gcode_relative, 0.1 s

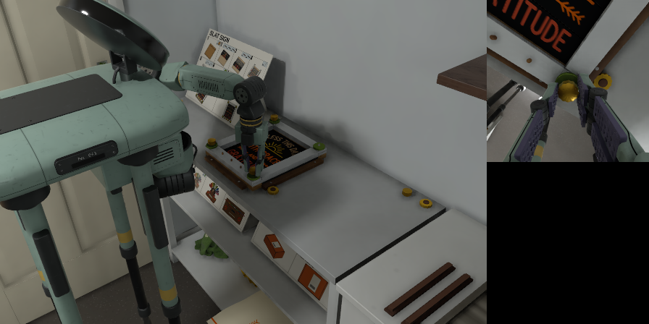R 477 -30 73, 0 0 -100, 57 -82 0, 25. Base. Camera -187 -972 848, 46 70 -55, 81 -58 -5

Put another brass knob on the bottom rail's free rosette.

G91 G1 X0.0 Y0.0 Z0.0 A0.0 B0.0 C0.0 S15.9
